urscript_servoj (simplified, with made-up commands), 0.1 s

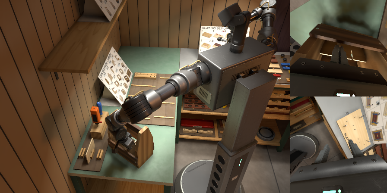R joints 116 48 -122 142 -74 -19 138, 430 -333 259, 33 -9 -94, 61 -74 29, 62. L joints 62 115 -112 109 -38 14 13, 125 606 112, 11 -27 -96, 93 38 0, 4. Torso joints 876. Base. Camera -741 923 1264, 68 -34 -65, -47 -88 -3
right: servoj([2.0169, 0.8413, -2.1316, 2.4705, -1.2930, -0.3268, 2.4136])
right: rq_move(112)
left: servoj([1.0908, 2.0005, -1.9492, 1.8946, -0.6719, 0.2438, 0.2247])
left: rq_move(246)
set_torso([0.876])
set_base([0.000, 0.000, 0.0000])

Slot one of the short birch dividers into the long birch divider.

left: servoj([1.0960, 1.9881, -1.9727, 1.8852, -0.6535, 0.2384, 0.2245])
left: rq_move(254)
